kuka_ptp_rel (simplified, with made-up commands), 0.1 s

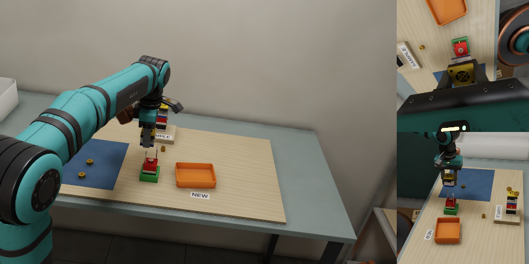R joints 2 -4 102 0 82 -106, 613 -22 981, 0 0 -100, -97 -24 0, 42. Camera -322 -348 1652, 83 15 -53, 26 -96 13

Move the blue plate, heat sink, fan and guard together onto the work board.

PTP_REL {A1 -1.77, A2 -0.65, A3 1.06, A4 -0.01, A5 -0.39, A6 1.77}
GRIP(31.7)
